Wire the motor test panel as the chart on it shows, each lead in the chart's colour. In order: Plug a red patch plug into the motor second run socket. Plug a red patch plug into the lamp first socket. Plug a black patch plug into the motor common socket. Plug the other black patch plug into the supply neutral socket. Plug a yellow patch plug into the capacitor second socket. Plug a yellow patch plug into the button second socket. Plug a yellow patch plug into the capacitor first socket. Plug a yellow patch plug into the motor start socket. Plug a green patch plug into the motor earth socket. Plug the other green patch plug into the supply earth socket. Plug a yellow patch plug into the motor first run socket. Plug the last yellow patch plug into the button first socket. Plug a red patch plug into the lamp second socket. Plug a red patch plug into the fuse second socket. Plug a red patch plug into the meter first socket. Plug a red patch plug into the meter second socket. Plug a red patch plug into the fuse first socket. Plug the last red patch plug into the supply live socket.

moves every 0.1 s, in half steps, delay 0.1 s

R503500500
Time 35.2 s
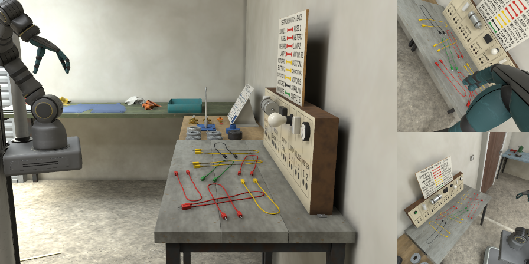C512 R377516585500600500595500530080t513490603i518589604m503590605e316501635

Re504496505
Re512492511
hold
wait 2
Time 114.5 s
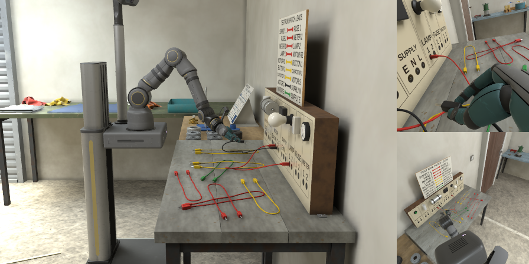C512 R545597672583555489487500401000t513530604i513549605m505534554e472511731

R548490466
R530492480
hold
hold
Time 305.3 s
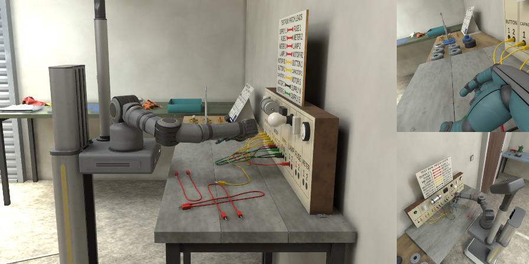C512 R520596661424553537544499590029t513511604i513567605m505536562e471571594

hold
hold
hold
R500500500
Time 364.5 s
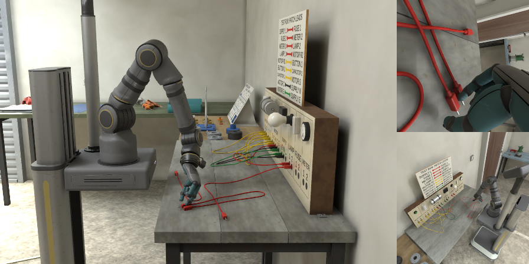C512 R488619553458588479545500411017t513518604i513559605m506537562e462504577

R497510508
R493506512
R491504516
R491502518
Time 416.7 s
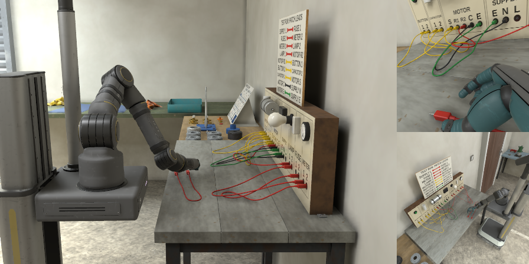C512 R489615629485553584599500517022t513515604i513563606m505536562e430526593

R492534537500502500500t500502500i500495500m500501500
R495536526t500502500m500500501e494534518
R496530515t500506499i500493498m500500501
R500518507t502520494i503480493m500500497
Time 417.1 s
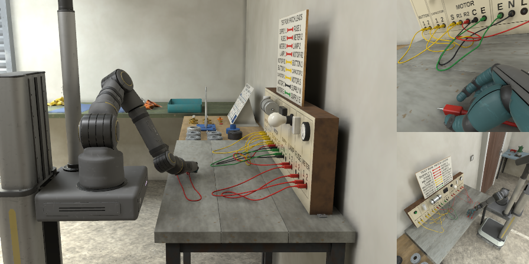C512 R488620634486553584599500516012t513522604i513556605m505536562e429531595

Rt500499500i500499500m501500500
Rt499493502i498509502m500500501
Rt499491502i498511502
Ri499506501
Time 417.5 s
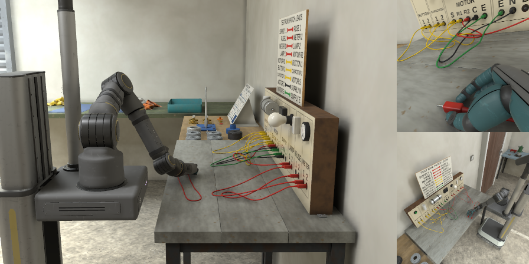C512 R488621635486553584599500516011t513523604i513556605m505536562e429532596

Rt499501501i500500501
Rt499506500i500497500
Ri500496500
Rt499506500i500494500
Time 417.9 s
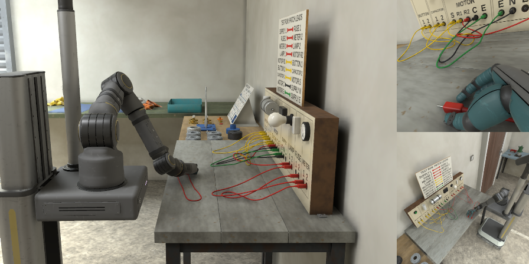C512 R488621635487553584599500516008t514525605i513555605m505537562e429532596

Rt499505500
Rt499505500i500494500
Rt499506500i500494500
Rt499503499
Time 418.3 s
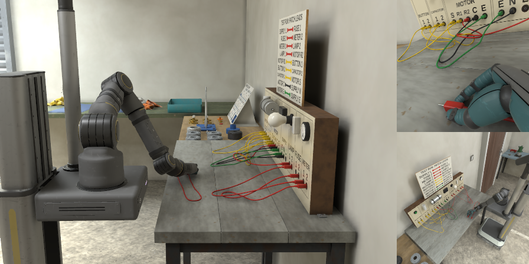C512 R488621635487553584599500516002t514529605i513551606m505537562e429532596

Rt500513495i502487495m500500499
Rt502524489i505476488m500500497
Rt504531483i507469481
Rm500500497
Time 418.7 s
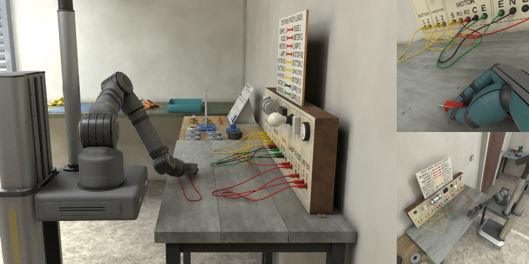C512 R488621635487553584599500516000t514531604i513549606m505537560e429532596

Rt504531483i507469482m500500497
Rt503531484
Rm500500497
hold
hold
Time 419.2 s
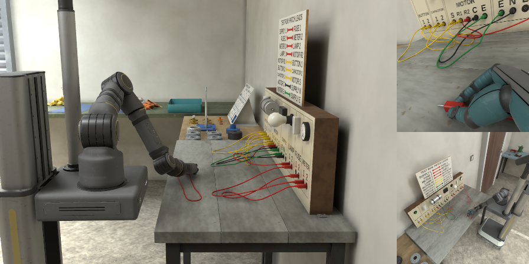C512 R488621635487553584599500516000t514531604i513549605m505537556e429532596

Rm499497498
hold
hold
hold
hold
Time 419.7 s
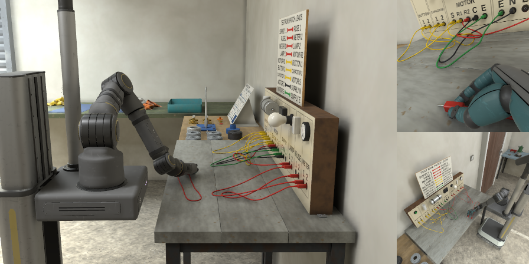C512 R488621635487553584599500516000t514531604i513549606m504534554e429532596

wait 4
R504476495
R511450488497502500500
R529416474491516498500e485418454
R550396457484532498500e472394431
R571396438474552498500e462392421
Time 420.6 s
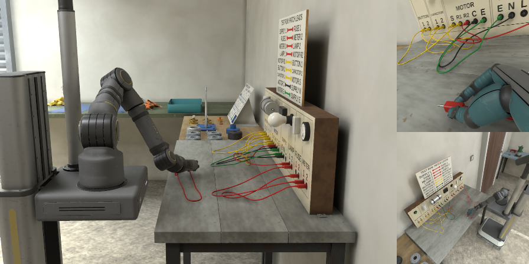C512 R489616634488554583599500515000t513531604i513549606m504534554e429526593

R586408425469566502500e456410425
R594428418465576506500e451442446
R596444415468582509500e448478473
R595456416473584512500
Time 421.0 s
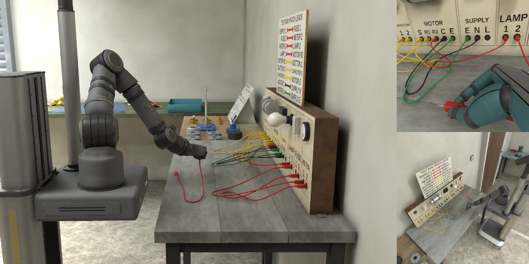C512 R504601623514567573598499481000t513531604i513549605m504534554e421511581

R594466418480586510500
R594474421488588509500
R595482424495588504500
R598488423502590497500
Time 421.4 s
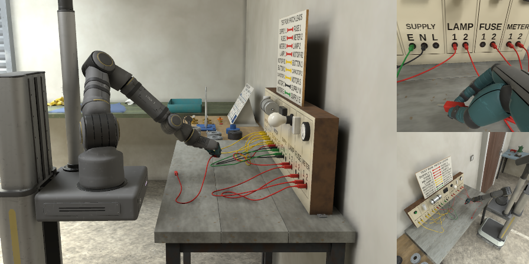C512 R517597611535575556584500446000t513531604i513549605m504534554e416516585

R600496423508588489500
R605504424510588480500
R606510425512586474500
R615518426511582468500
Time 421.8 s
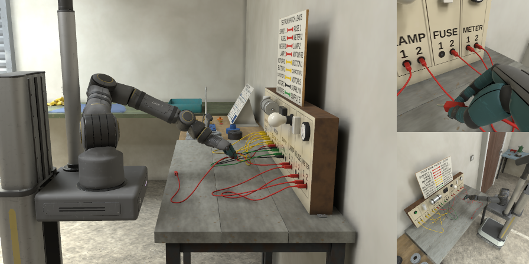C512 R534595598562571533547500412000t513531604i513549605m504534554e419542599

R621526428509578464500
R632534434506568465500
R634540441503558470500
R625540454501538478500
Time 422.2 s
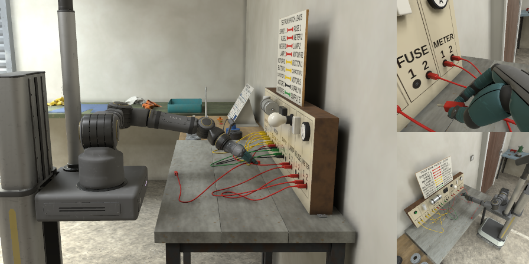C512 R553598587581558507509500400000t513531604i513549605m504534554e437564600

R607536468
R580526480
R556516489500502497500
R534510495
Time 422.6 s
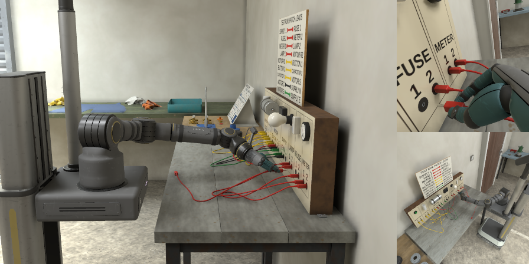C512 R568603582585552496496500400000t513531604i513549605m504534554e452570595

hold
hold
hold
R501498498
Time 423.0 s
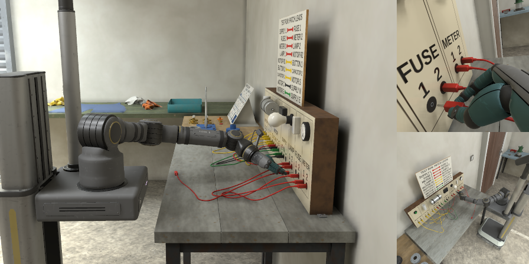C512 R572604582586552496496500400000t513531604i513549605m504534554e456571593

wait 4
R500496500
hold
hold
hold
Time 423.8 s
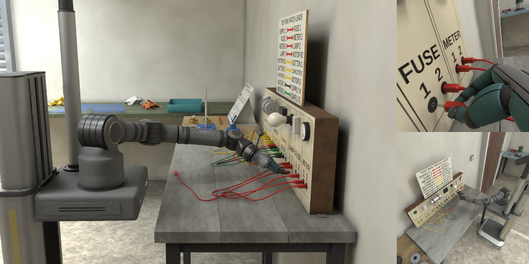C512 R572604582586552496496500400000t513531604i513549605m504534554e456571593

hold
R504500498502502504500
R510500497500504507500
R514500498
R515498496
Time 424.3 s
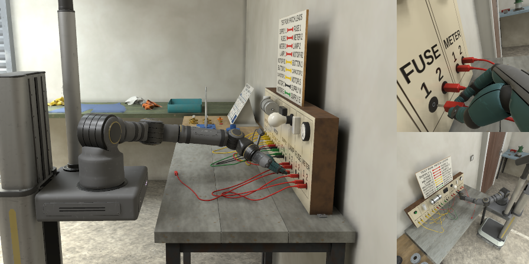C512 R573604582584553495495500400000t513531604i513549605m504534554e457570593

R517498498
R517498498502500501500
R518500499
R520500500
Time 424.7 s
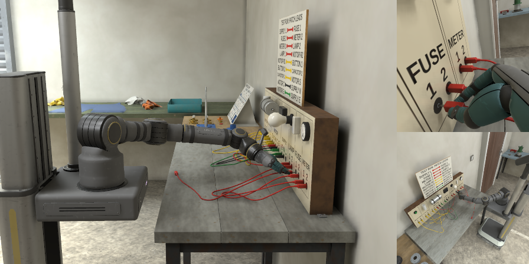C512 R575604582584555495494500400000t513531604i513549606m504534554e461569590

R523500502
R526500502
R525500504
R525500504
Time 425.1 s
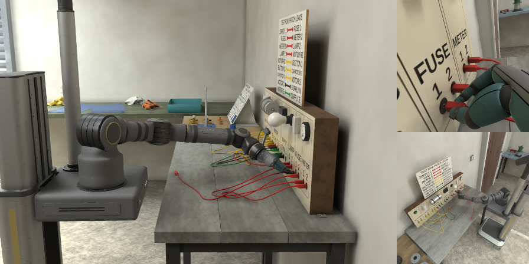C512 R577603582584555494493500400000t511531604i513549606m504534554e465569588

R522502504
hold
hold
hold
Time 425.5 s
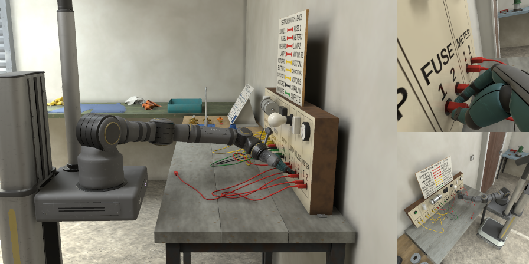C512 R579603582584555494493500400000t508532604i513549606m504534554e467569586

hold
R504502501
R498502496
R495502496
hold
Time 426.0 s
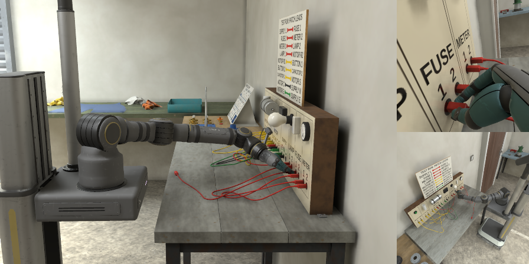C512 R578603582584555495494500400000t509532604i513549606m504534554e466569587

hold
hold
R501500498
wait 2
Rt505524490i505475488
Rt502508497i502491497
Rt500499500i500501500
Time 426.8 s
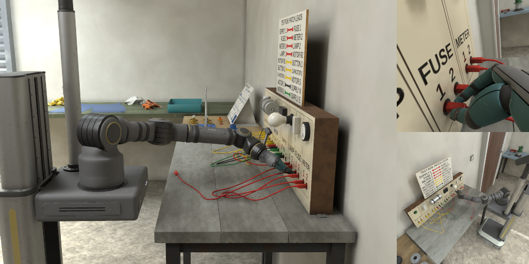C512 R578603582584555495494500400000t510531604i513549606m504534554e465569588

Rt500499500
Rt500498500i499501500
Rt500498500i499501500
Rt501494500i500505500m500500501
Rt502490500i500511499m501501503
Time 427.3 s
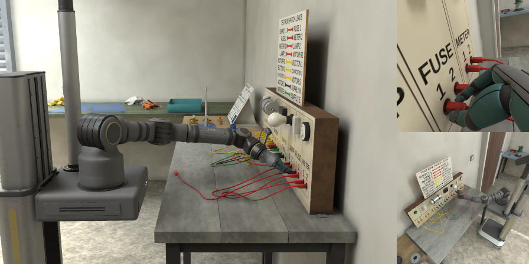C512 R578603582584555495494500400003t510528604i513552606m504534554e465569588

Rt502485500i500515499m501502505
Rt502487500m501502506
hold
Ri500505500m500501503
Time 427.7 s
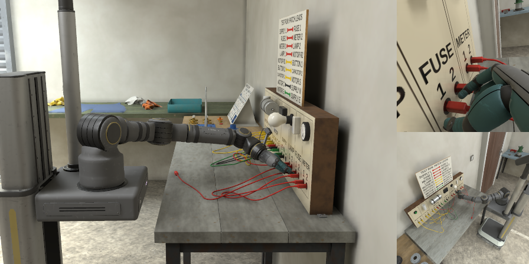C512 R578603582584555495494500400024t512513604i513564605m505536560e465569588

Ri499505500
Ri499506500
Ri499506500m500500501
R499500494i499506500
R495498494i499507500
R476488492
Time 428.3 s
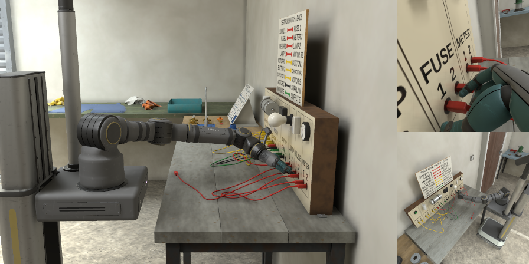C512 R578603582584555495494500400028t512511604i513566605m505536562e465569588

R453476490
R420460477501488506500i499506500
R396452462500474513500
R387456450498454523500i500501500
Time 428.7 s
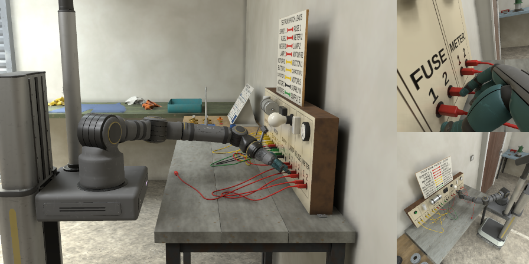C512 R572600581583555497497500400030t512511604i512571605m505536562e453565596

R390466440494438531500i500496500
R402480434492428534500
R410490433488422533500
R418496436486418529500
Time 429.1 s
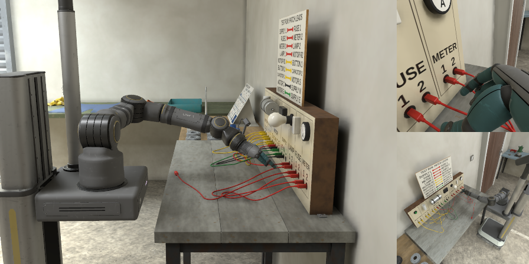C512 R558594575574565517522501402029t512511604i512569605m505536562e440547599

R422498441485414524500
R427496448491410516500
R432492451494408508500e554344268
R435486454503406500500e542394281
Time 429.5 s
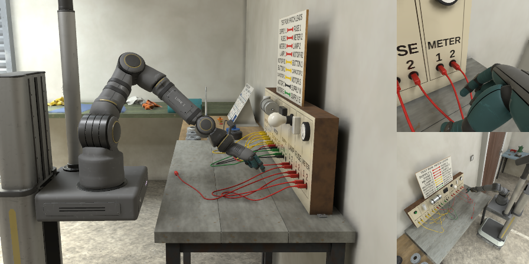C512 R543596565548577541564500423029t512511604i512568605m505536562e447506570

R438480453508406493500e529438324
R437484450517406490500e530472370
R434492448523408492500
R429502442530410497500
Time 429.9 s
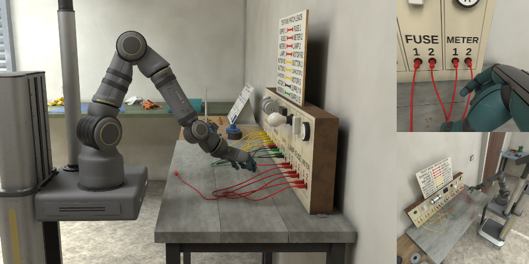C512 R534593558527575561592498461029t512511604i512568605m505536562e452498547

R422508437534414501500
R417510428536416505500
R408508419540420507500
R394508408531438508500
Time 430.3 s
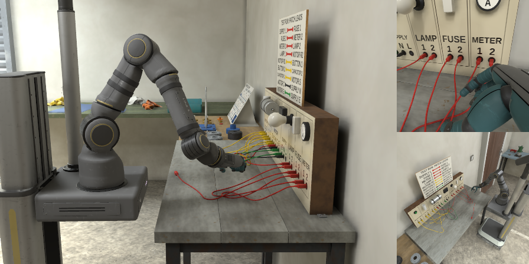C512 R522593551497563577600498505029t512511604i512568605m505536562e464504540

R381506398522460507500
R371506396e525524446
R368504393505492504500
R366506395
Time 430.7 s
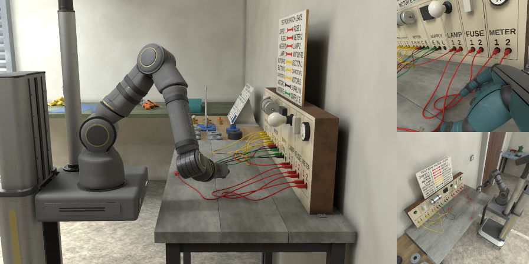C512 R507594539479554581597499526029t512511604i512568605m505536562e470509533

R372510397
R387514410
R410518427
R440516450
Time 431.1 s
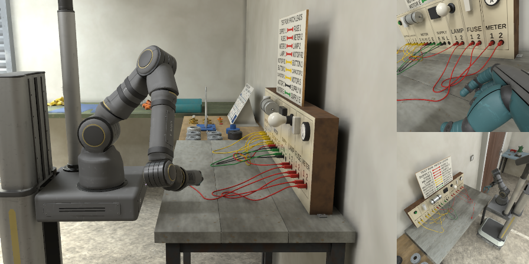C512 R488595525478553582596499527029t512511604i512568605m505536562e471511525

hold
hold
hold
hold
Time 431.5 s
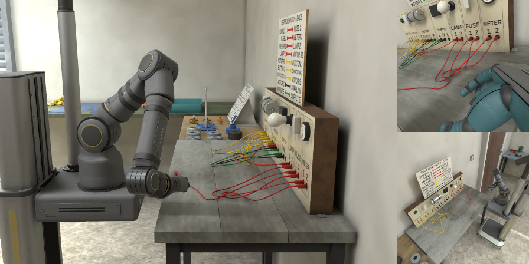C512 R480596519477553582596499527029t512511604i512568605m505536562e472513520

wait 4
R501502498
hold
hold
hold
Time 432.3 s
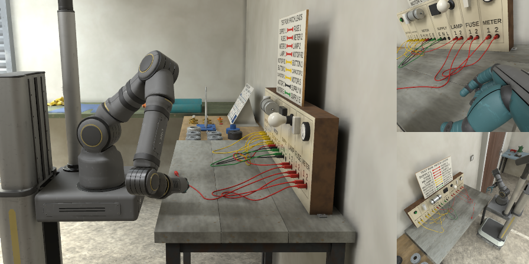C512 R480597518477553581596500527029t512511604i512568605m505536562e472514520

hold
B500502500
B500508500
B500518500
B501529500
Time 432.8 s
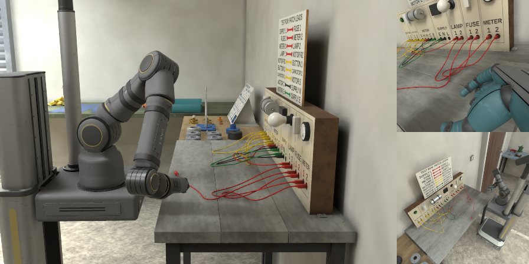C512 R480597520477553582596500527029t512511604i512568605m505536562e472514521

B501538500
B501547500
B501554500
B501561501
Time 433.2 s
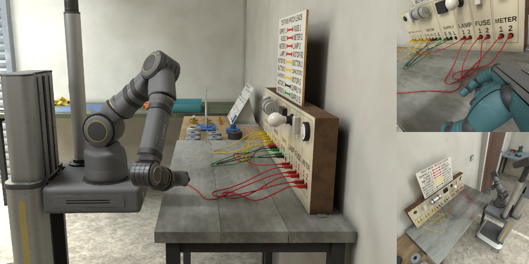C512 R480597539477553582596500527029t512511604i512568605m505536562e472514541

B501567501
B501571500
B501574500
B501575500
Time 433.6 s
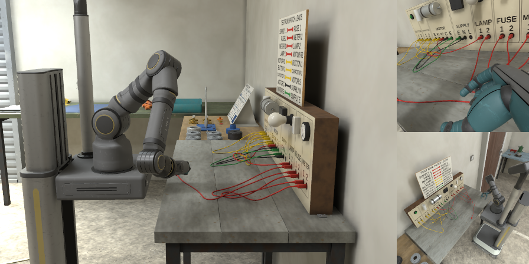C512 R480597567477553581596500527029t512511604i512568605m505536562e472514568

B501576500
B502575500
B502572501
B501568501
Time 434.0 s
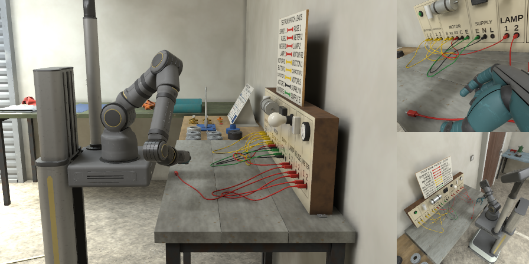C512 R480597593477553581596500527029t512511604i512568605m505536562e472514591

B501563500
B501557500
B501549500
R501500498 B500540500
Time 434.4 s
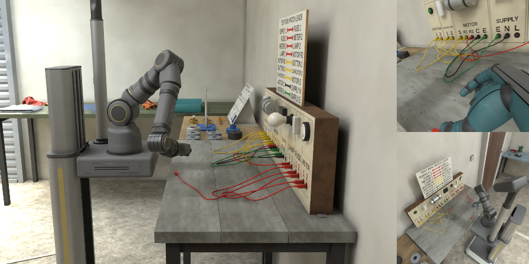C512 R481597621477553581596500528029t512511604i512568605m505536562e473514622

B500531500
B500522500
B500512500
hold
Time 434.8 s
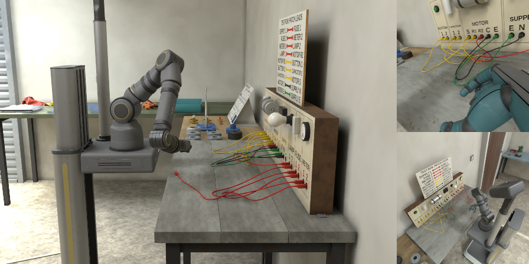C512 R480597630477553581596500527029t512511604i512568605m505536562e472514631

hold
hold
hold
R500498500
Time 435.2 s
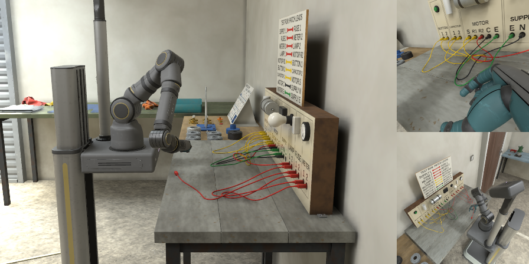C512 R480597630477553581596500527029t512511604i512568605m505536562e472514631

R501486496
R501478486
R502502471
R501540458e519540454
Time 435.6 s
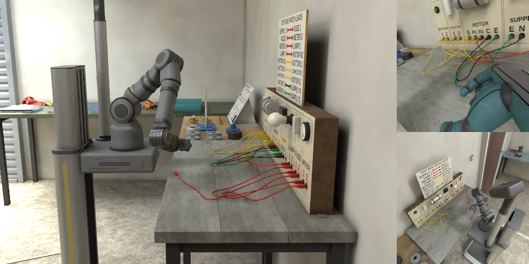C512 R480595628477553581596500527029t512511604i512568605m505536562e472513631

R498580459e528564433
R497600468
R495596486
R494580501
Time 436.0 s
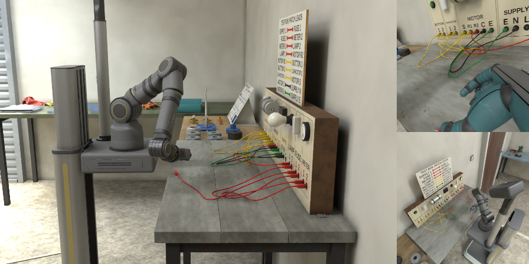C512 R480607623477553582596500528029t512511604i512568605m505536562e476523622

R497554508
hold
hold
hold
